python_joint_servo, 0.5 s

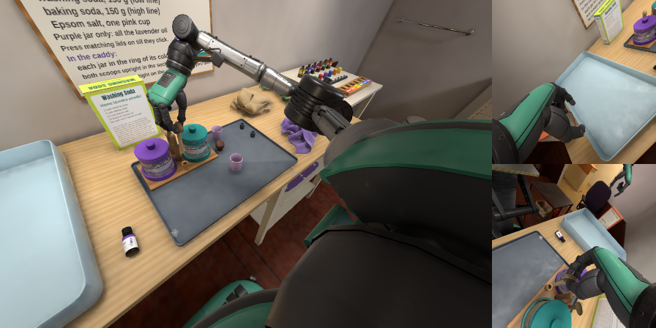R joints 83 44 -63 74 112 -95 -73, 530 -196 195, -1 0 -100, -26 97 0, 8, tips 16 34 124, 24 58 126, 7 56 125, -10 43 56, -22 42 51. L joints -6 75 46 120 89 -89 7, 407 386 298, -1 -1 -100, -97 26 1, 29, tips 15 -17 124, 15 -78 125, 6 -44 74, -10 -40 66, -22 -39 59. Torso joints 243. Base. Head -42 42. Camera 116 -55 494, 46 -50 -73, -66 -74 8
right.servo_j([1.457, 0.773, -1.098, 1.288, 1.956, -1.655, -1.280])
right.gripper.move(0.008)
right.move_thumb(0.016, 0.034, 0.124)
right.move_index(0.024, 0.058, 0.126)
right.move_middle(0.007, 0.056, 0.125)
right.move_ring(-0.010, 0.043, 0.056)
right.move_little(-0.022, 0.042, 0.051)
left.servo_j([-0.105, 1.317, 0.803, 2.093, 1.553, -1.545, 0.126])
left.gripper.move(0.029)
left.move_thumb(0.015, -0.017, 0.124)
left.move_index(0.015, -0.078, 0.125)
left.move_middle(0.006, -0.044, 0.074)
left.move_ring(-0.010, -0.040, 0.066)
left.move_little(-0.022, -0.039, 0.059)
torso.move(0.243)
base.move(0.000, 0.000, 0.000)
head.move(-0.733, 0.734)

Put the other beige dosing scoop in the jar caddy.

right.servo_j([1.419, 0.783, -1.128, 1.293, 1.953, -1.606, -1.318])
right.gripper.move(0.000)
right.move_thumb(0.017, 0.050, 0.118)
right.move_index(0.022, 0.049, 0.122)
right.move_middle(0.006, 0.049, 0.122)
right.move_little(-0.021, 0.042, 0.051)
left.servo_j([-0.103, 1.319, 0.805, 2.092, 1.556, -1.547, 0.128])
torso.move(0.242)
